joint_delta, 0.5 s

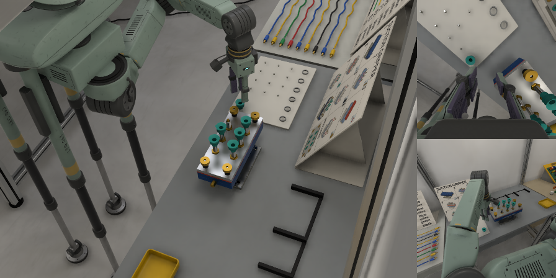R joints -103 105 67 121 64 100 104, 516 228 969, 0 -1 -100, 79 -62 1, 39. Torso joints 605. Base. Camera 1073 -720 2029, -39 53 -75, 85 52 -8

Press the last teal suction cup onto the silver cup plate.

R428454565534572467568500 B500500500
